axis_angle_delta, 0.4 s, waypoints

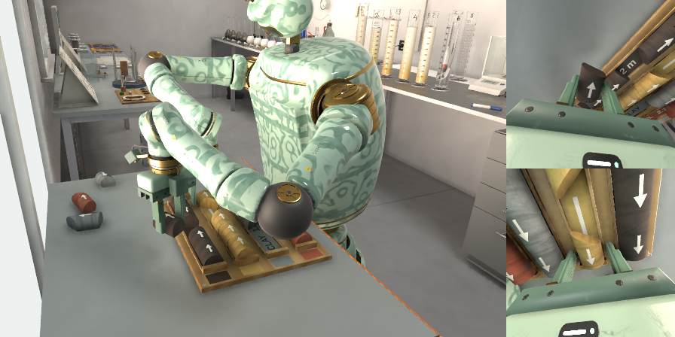R 358 -20 30, 1 0 -100, 100 -1 1, 56. L 494 181 93, -1 1 -100, -89 -45 0, 41. Base. Camera 634 920 526, -37 -84 -39, -92 39 2

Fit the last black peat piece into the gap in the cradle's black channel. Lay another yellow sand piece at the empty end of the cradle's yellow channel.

right position: -0.1 0.0 1.0; gripper: 5.6
left position: -0.2 -0.2 -0.1; rotation: -0.01 0.05 -1.00 1.0; gripper: 3.3
base: 0.0 0.0 0.0
